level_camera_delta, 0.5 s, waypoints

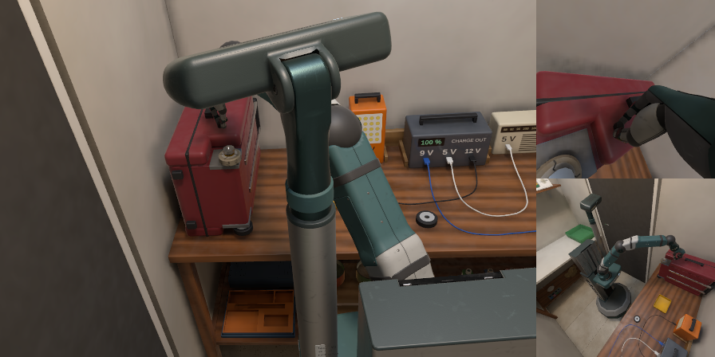R -190 617 1067, 1 100 0, -53 1 85, 4, tips 15 32 125, 16 58 126, 7 45 63. Base. Camera 1643, -6 61 79, 99 10 0

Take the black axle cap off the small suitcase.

R500511500500500501496t502511496i502487495m500500500 B500500500
